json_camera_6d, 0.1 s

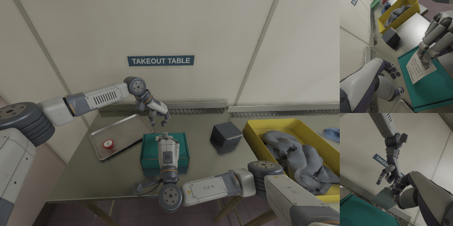R -26 117 560, -5 -20 98, -2 -98 -20, 0, tips 15 42 123, 23 54 124, 6 54 124, -10 43 55, -22 42 50. L -56 51 636, -12 77 63, -97 3 -22, 30, tips 15 -24 124, 24 -69 126, 6 -69 125, -10 -40 66, -21 -39 60. Camera 615, 0 -77 -64
{"right": {"position": [-0.026, 0.117, 0.560], "rotation": [-0.999, 0.032, -0.040, -0.023, -0.979, -0.200], "gripper": 0.000, "thumb": [0.015, 0.042, 0.123], "index": [0.023, 0.054, 0.124], "middle": [0.006, 0.054, 0.124], "ring": [-0.010, 0.043, 0.055], "little": [-0.022, 0.042, 0.050]}, "left": {"position": [-0.056, 0.051, 0.636], "rotation": [0.192, 0.640, -0.744, -0.974, 0.032, -0.224], "gripper": 0.030, "thumb": [0.015, -0.024, 0.124], "index": [0.024, -0.069, 0.126], "middle": [0.006, -0.069, 0.125], "ring": [-0.010, -0.040, 0.066], "little": [-0.021, -0.039, 0.060]}}

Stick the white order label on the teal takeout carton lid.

{"right": {"position": [-0.026, 0.123, 0.564], "rotation": [-0.999, 0.034, -0.043, -0.025, -0.980, -0.199], "gripper": 0.000, "thumb": [0.016, 0.047, 0.121], "index": [0.023, 0.050, 0.123], "middle": [0.006, 0.051, 0.123], "ring": [-0.010, 0.043, 0.056], "little": [-0.022, 0.042, 0.050]}, "left": {"position": [-0.056, 0.057, 0.638], "rotation": [0.193, 0.640, -0.744, -0.974, 0.032, -0.224], "gripper": 0.030, "thumb": [0.015, -0.024, 0.124], "index": [0.024, -0.069, 0.126], "middle": [0.006, -0.070, 0.125], "ring": [-0.010, -0.040, 0.067], "little": [-0.021, -0.039, 0.060]}}
